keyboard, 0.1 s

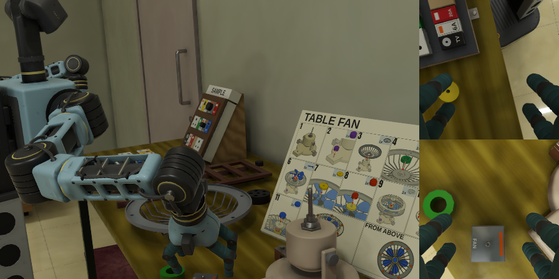R -35 417 810, 11 88 46, 97 0 -23, 77, tips 19 -47 131, 19 47 131, -19 46 131, -19 -47 131. L -460 331 1669, 4 97 -26, -99 0 -16, 78, tips 19 47 131, 19 -47 131, -19 -47 131, -19 47 131. Base. Camera 481, -1 23 97, 100 6 0

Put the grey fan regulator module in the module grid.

R> f6 w3 x15 thumb 0 12 0 index 0 -11 0 middle 0 -11 0 ring 0 11 0
